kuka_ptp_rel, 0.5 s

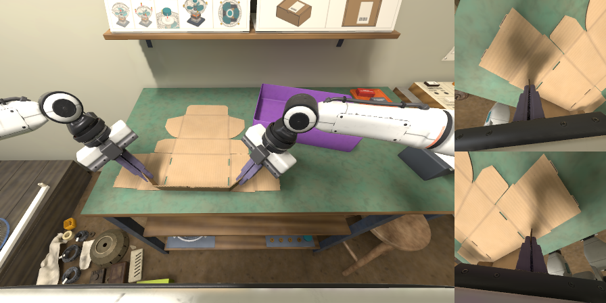R joints 79 38 -93 108 89 -64 116, 409 -45 48, -4 38 -92, -76 -62 -22, 2. L joints 82 64 -96 103 104 -68 78, 422 242 46, -7 -37 -93, 70 -68 21, 2. Torso joints 351. Base. Head 0 52. Camera 146 0 514, 62 0 -78, 0 -100 0

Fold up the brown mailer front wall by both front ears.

R: PTP_REL {A1 0.01, A2 -0.20, A3 -0.15, A4 0.01, A5 -0.31, A6 -0.07, A7 0.15}
R: GRIP(40.0)
L: PTP_REL {A1 -0.07, A2 0.26, A3 0.04, A4 0.23, A5 -0.09, A6 0.33, A7 0.10}
L: GRIP(40.0)
